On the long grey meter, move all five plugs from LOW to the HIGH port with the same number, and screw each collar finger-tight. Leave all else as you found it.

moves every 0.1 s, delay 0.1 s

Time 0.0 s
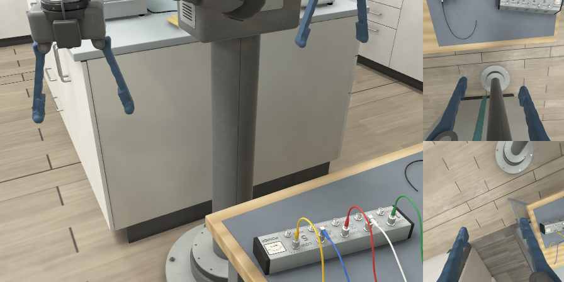C532 R449582401500600500598500520124e513544447 L563575468500600500402500480124e633513515

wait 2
R498500500500500501500
R494500500500500502500
R490500501500500504500
R485500501499501505500
R480499502499501507500
R475498502498501509500
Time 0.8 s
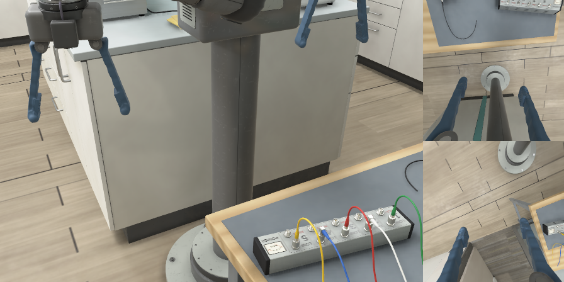C532 R446582401497600500598503520124e512545447 L563575468500600500402500480124e633513515

R471497503499501511500
R468495502498501514500
R464493503499500516500
R461490503498500518500
R459487504498500520500
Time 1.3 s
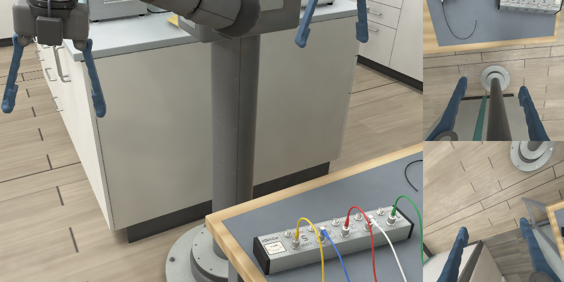C532 R433580403479598498596521518124e508555445 L563575468500600500402500480124e633513515

R459483503498499522500
R458479503498498525500
R459474502499497527500e481543501
R462469501499496529500e478547503
R467464499499494531500
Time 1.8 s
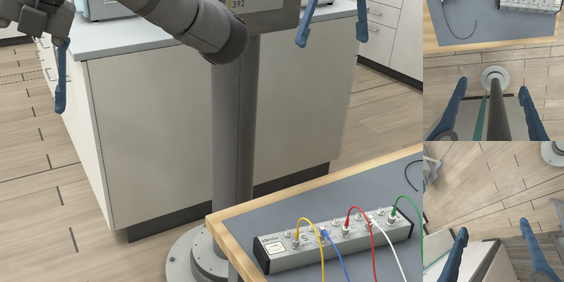C532 R417572404450587495585550519124e502569445 L563575468500600500402500480124e633513515

R473460496500492533500
R481456493500490536500e473551511
R490452488501488538500e470553513
R502450482502484539500e465554516
R514448475503479539500e459550517
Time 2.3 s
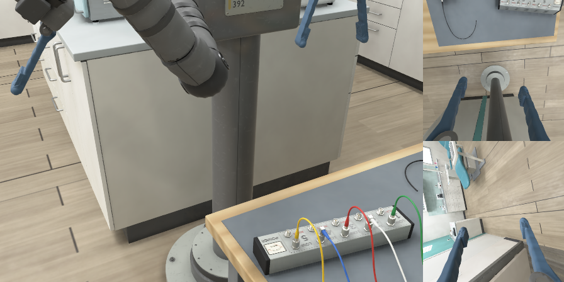C532 R408558402421560489556579527124e494585448 L563575468500600500402500480124e633513515

R528448467506473539500e452546517
R543450460511466540500e444540516
R559457454516461541500e437533515
R576469452522457543500e432527515
R592486453527455546500e429521516
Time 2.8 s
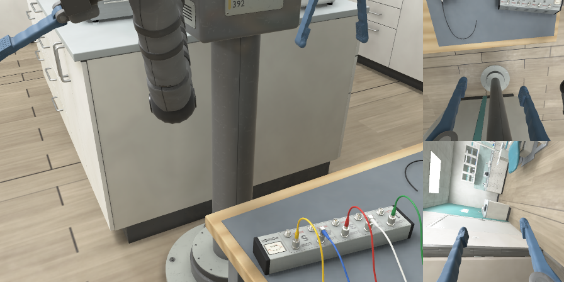C532 R422536388411513456489588547124e472603455 L563575468500600500402500480124e633513515

R608508458533454551500e425516518
R617530469536456559500e421511522
R610535485531467572500e418506526
R589519503516483580500e422502528
R571495520496496582500e431498527
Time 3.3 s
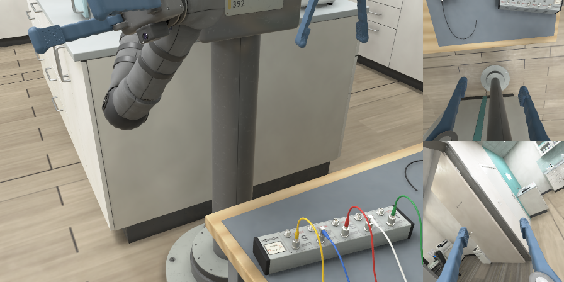C532 R458539375445490417420535549124e449608461 L563575468500600500402500480124e633513515

R566478533481502580500e441495525
R577478544472502578500e447492523
R594495552470500579500e451490522
R610522559469497580500e454487521
R616553563469496581500e458486519
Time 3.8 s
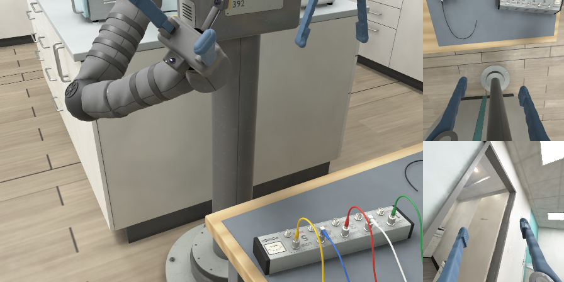C532 R492536388494432427435447554124e424606473 L563575468500600500402500480124e633513515

R605570557468497575500e467486514
R583568541468500562500e481489505
R557548519468503545500e497493495
R539524501468505531500e511496486
R529507490468505521500e521499480
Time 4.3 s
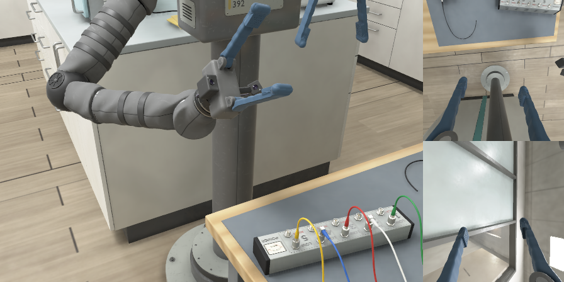C532 R525556405554430453486437576124e417604476 L563575468500600500402500480124e633513515

R527501485469505518500e526499478
R528503482471504517500e529499477
R530508480474504518500e530499477
R533514477476504519500e531497478
R535518477477504521500e532496478
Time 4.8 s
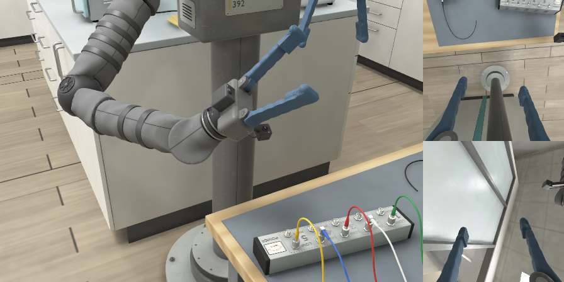C532 R536559400570432477504472596124e427604468 L563575468500600500402500480124e633513514

R541521480476503521500e534494477
R549523491474502521500e538492476
R560523507469498520500e543489474
R570522526463494519500e548485473
R576523543458489518500e553481472
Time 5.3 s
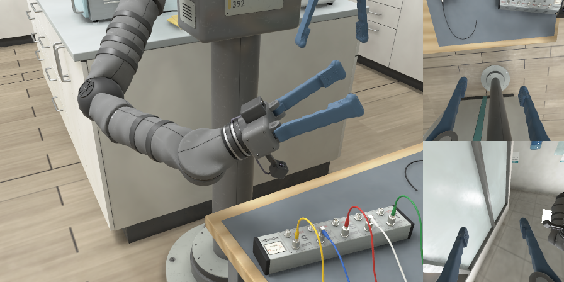C532 R556567395587451499509513599124e445601457 L563575468500600500402500480124e633513514

R577525555454485517500e555476472
R573529560453482517500e556471474
R565532559453480517500e555467476
R556536554454479517500e554464479
R546538546455479517500e552461482
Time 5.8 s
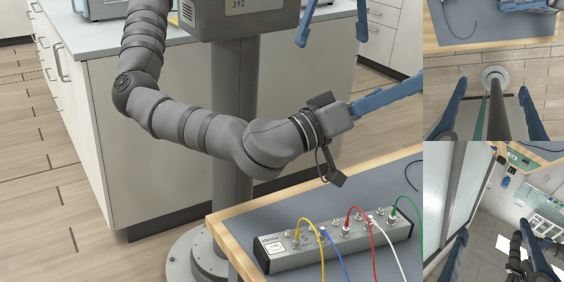C532 R585578415590483539482567572124e467591447 L563575468500600500402500480124e633513514

R536539538457478518500e551459485
R527538530459479519500e548457488
R519535521461479519500e546456491
R511532512463480519500e543456494
R505528503466482520500e541456496
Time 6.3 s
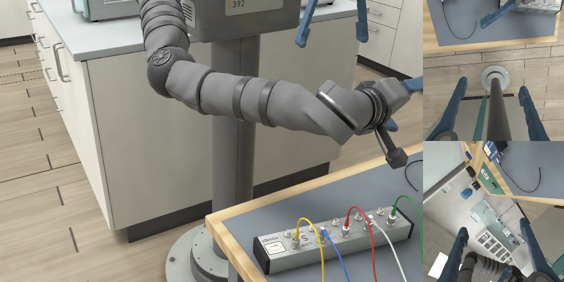C532 R597591428576527559452585523124e482579442 L563575468500600500402500480124e633513514

R499524495468484521500e537457499
R494520487470487522500e533459501
R490517479471490522500e529461502
R486515471472494523500e524463502
R482512464473499523500e519466503
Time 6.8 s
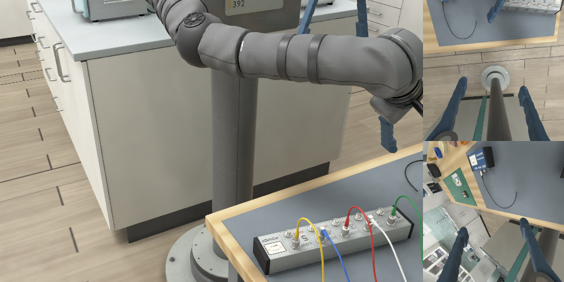C532 R596601425548572550429565474124e498560442 L563575468500600500402500480124e633513514

R480509458474503522500
R477506453475506521500
R476502450475508519500
R476499450476510517500
R477495452478510515500
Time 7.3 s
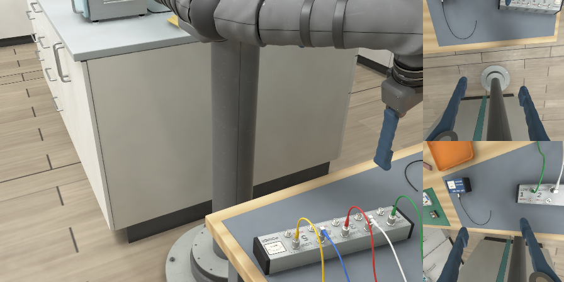C532 R588604409525595520413531461124e503549442 L563575468500600500402500480124e633513515

R478493456480510513500
R480491460482509511500
R482490465484508509500
R485490471486507507500e500493500
R489492478489505505500
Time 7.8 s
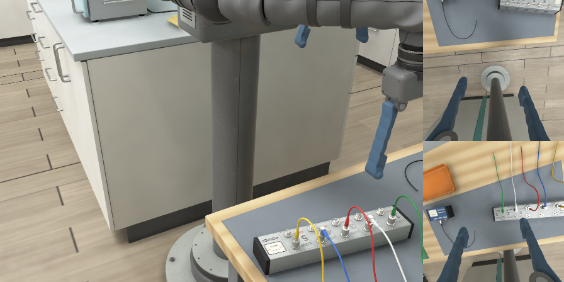C532 R580602392510599493405507468124e503543443 L563575468500600500402500480124e633513515

R492494484492504504500
R495496489
hold
R499499498
R500499500499500500500
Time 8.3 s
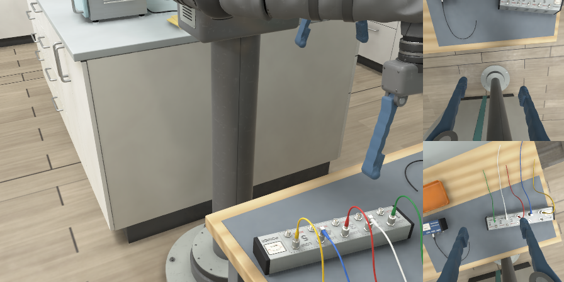C532 R577600387505599484404500472124e504542443 L563575468500600500402500480124e633513515

hold
R500500500
hold
R500501500500500500460
R500504500500500500460
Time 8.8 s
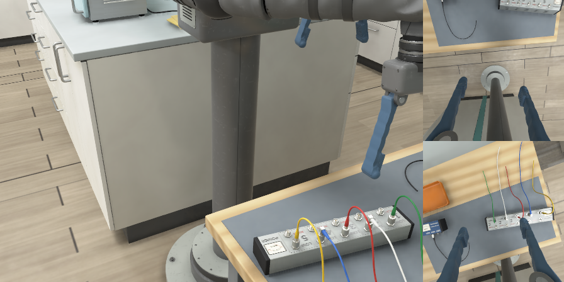C532 R577599387505598483404500472124e503542443 L563575468500600500402500480124e633513515

R500507500500500500460
R499512500500500500460
R499516500500500500460
R499521500500500500460
R500524500500500500460
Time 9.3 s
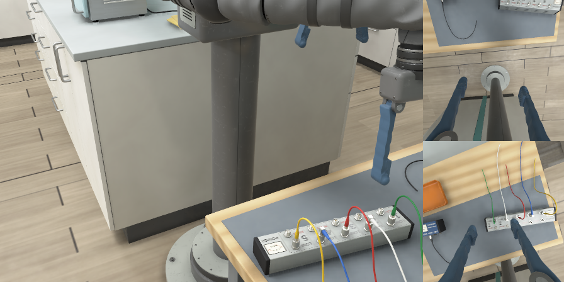C532 R577603387505598483404500472075e503544442 L563575468500600500402500480124e633513515

R500526500500500500465
R500527500
R500526500
R500522499
R500515500
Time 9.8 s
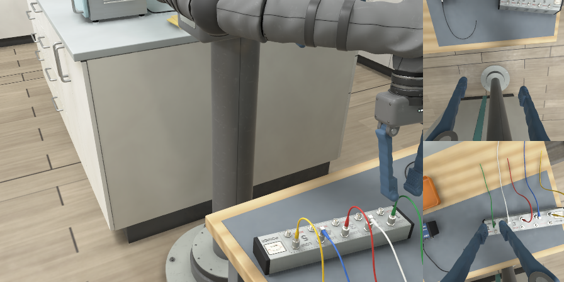C532 R577613387505599483404500472028e503549442 L563575468500600500402500480124e633513515

hold
R500503500
hold
hold
hold
R500510501500501500492
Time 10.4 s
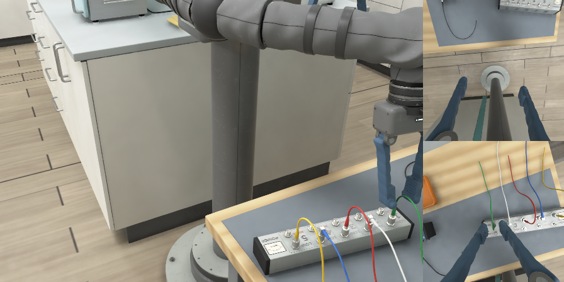C532 R577616387505598483404500472028e503551442 L563575468500600500402500480124e633513515

R500521501500503500500
R499528501500511500500
R499528501500520500500
R499521501500529500500
R499516501500534500500
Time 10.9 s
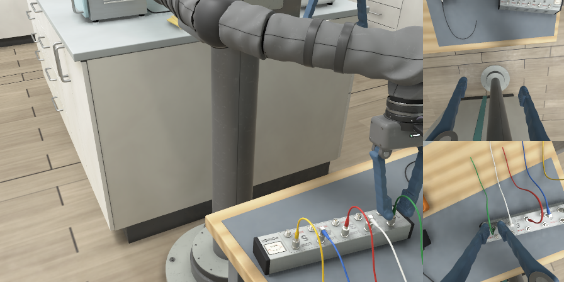C532 R576624387503599483401500484020e504555443 L563575468500600500402500480124e633513515

R499510500500530500500
R500506500500522500480
hold
R500502500
hold
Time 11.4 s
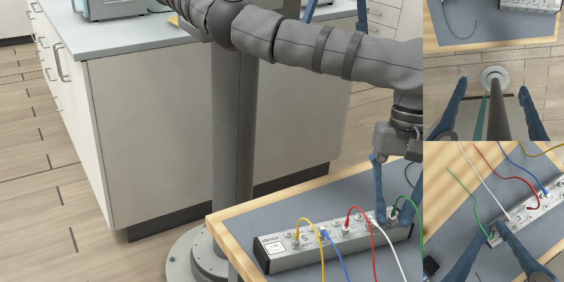C532 R576627387497599483402500517011e510557446 L563575468500600500402500480124e633513514

hold
hold
R500500500500498500500
R500500500500482500500
R501500500500463500500
R502500500500445500500
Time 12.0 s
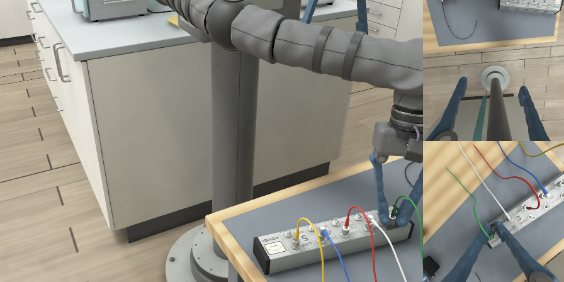C532 R576627387498599483401500514010e509557446 L563575468500600500402500480124e633513515

R502500500500434500500
R502500501499429500500
R501500501499427500500
R501500501499427500500
R501500502500429500500
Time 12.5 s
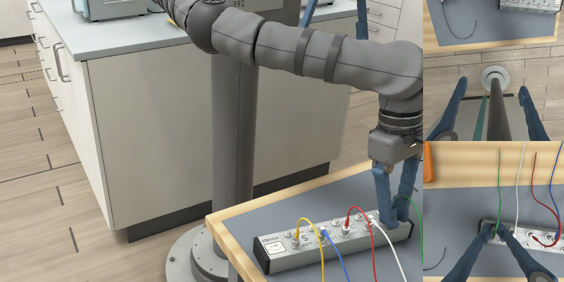C532 R577627387511598487423500436010e500557442 L563575468500600500402500480124e633513515

R500500501500440500500
R500500501500454500510
R500500500499472500500
hold
R500500500
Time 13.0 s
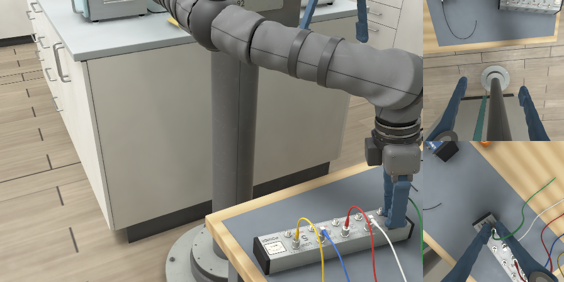C532 R577627388517598499491500400021e502556443 L563575468500600500402500480124e633513514

R500500500500502500500
R500500500500518500500e494505498
R500500499500537500500
R499500499500555500500
R500500499500565500500
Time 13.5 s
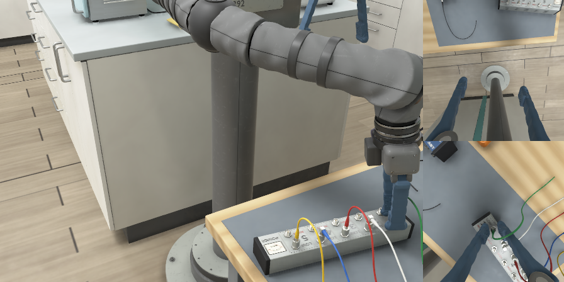C532 R577627388517599496479500402021e501557442 L563575468500600500402500480124e633513515

R499500498500571500500
R498500498500573500500
R498500499500573500500
R498500499500571500500
R499500500499560500500
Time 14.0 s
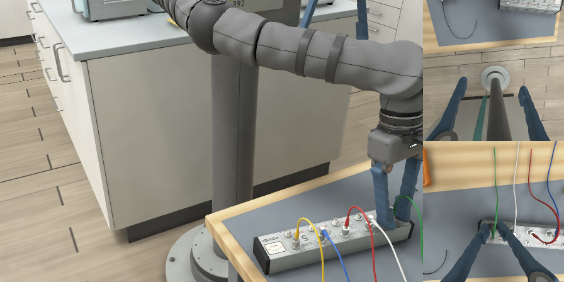C532 R577627387506599484406500467021e504557443 L563575468500600500402500480124e633513515

R499500500499546500480
R499500500499528500500
R499500500500515500500
hold
hold
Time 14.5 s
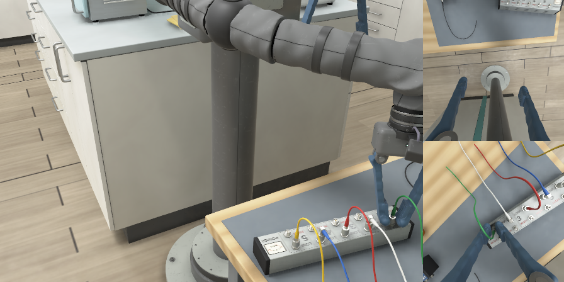C532 R576628387497598483402500517011e510557446 L563575468500600500402500480124e633513515

hold
R500499500500497500500
R501499500500481500500
R501499500500462500500
R502499500500444500500e474504488
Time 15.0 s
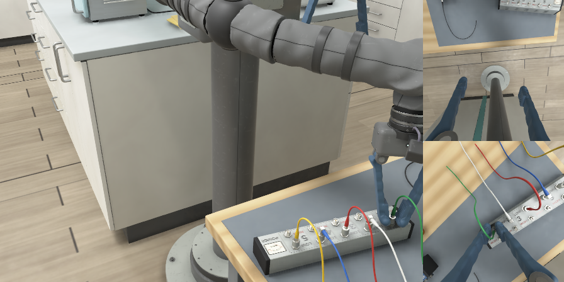C532 R576628387498598483400500509010e509557446 L563575468500600500402500480124e633513515

R502499500500435500500
R502499501500430500500
R501499501500428500500
R501499502500427500500
R501499502500429500500
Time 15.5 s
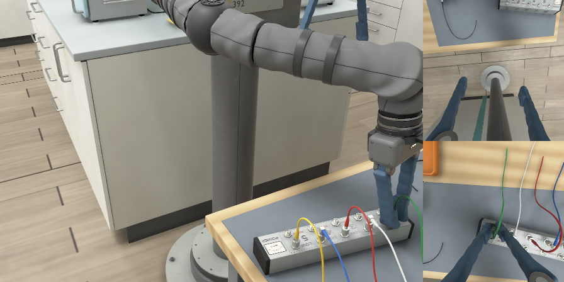C532 R577628387512599488430500429010e500558442 L563575468500600500402500480124e633513515

R500499501499440500500
R500499501499454500510
R500499500499472500500
hold
hold
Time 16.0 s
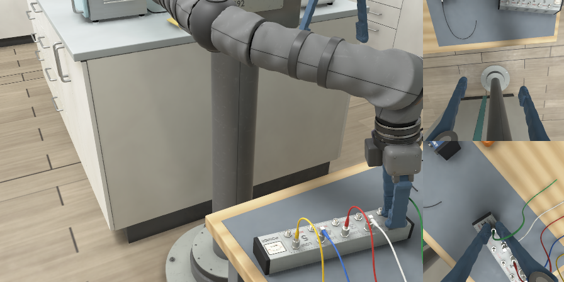C532 R577627388517598498492500400021e502556443 L563575468500600500402500480124e633513515

R500500500500501500500
R500500500500518500500
R499500499500537500500
R499500499500555500500
R499500499500565500500
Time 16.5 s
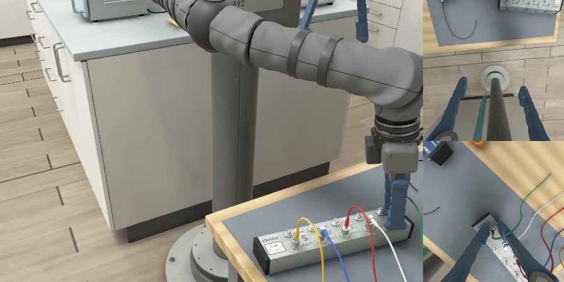C532 R577627388516599495472500404021e501556442 L563575468500600500402500480124e633513515

R499500499500571500500e503505502
R498501498500573500500
R499501499500573499500
R498501499500571500500
R499500500500560500500
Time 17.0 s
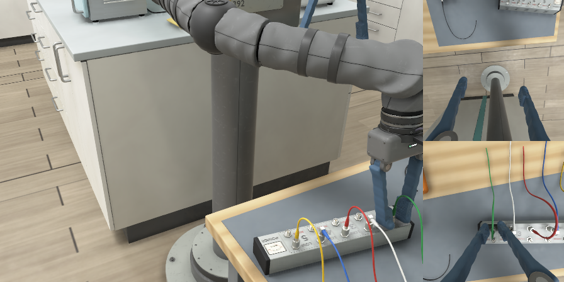C532 R576627387504599484403500476021e504558443 L563575468500600500402500480124e633513515

R499500500500546500480
R499500500499528500500
R499500500
hold
R500500501500502500500
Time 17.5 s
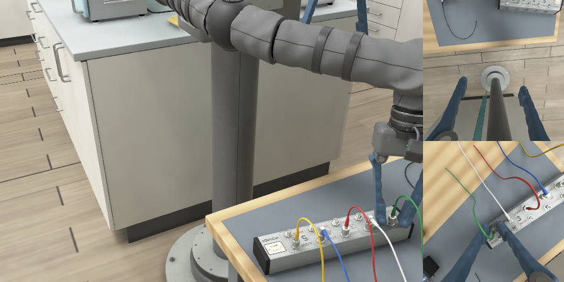C532 R576627387497598483401500517017e509557446 L563575468500600500402500480124e633513514

hold
R500500500500497500500
R501499500500481500500
R501499500500462500500
R502499501500445500500
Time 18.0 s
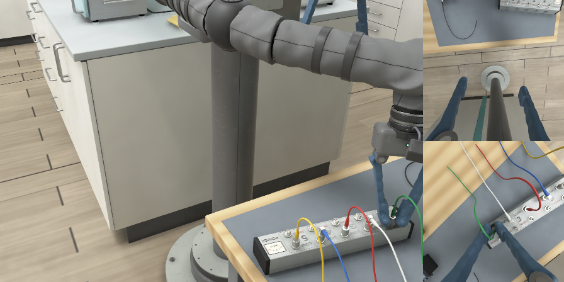C532 R576627387498598482400500509010e509557446 L563575468500600500402500480124e633513515

R502499501500435500500
R502499501500430500500
R501499501500428500500
R501499502500427500500
R500499502500429500500
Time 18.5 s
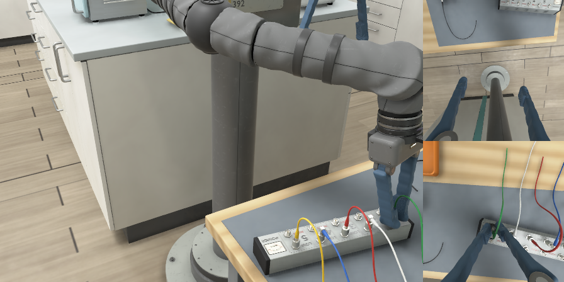C532 R577627388514599489437500422010e500557442 L563575468500600500402500480124e633513515

R500499501500440500500
R500499501499454500500
R499499500499472500500
hold
hold
